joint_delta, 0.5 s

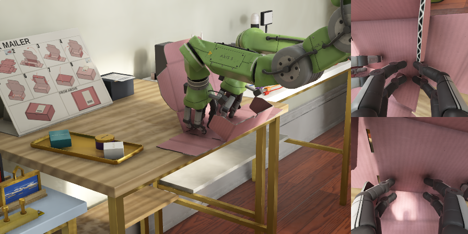R joints -21 -15 56 54 23 -88 -56, 542 -31 804, 36 9 -93, -23 97 1, 60, tips 18 -38 146, 18 38 146, -18 38 147, -18 -38 147. L joints -3 -15 58 53 50 -100 -54, 527 96 809, 20 -33 -92, 0 94 -34, 12, tips 18 14 147, 18 -13 146, -18 -13 146, -18 14 147. Torso joints 721. Base. Camera -415 1338 1316, 61 -73 -29, -77 -64 -3

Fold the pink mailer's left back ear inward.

R500506475491483533489507t500498501i500504503m500500500r500500500 L444559481462413509553501i500499501m500497501r500500500 T499
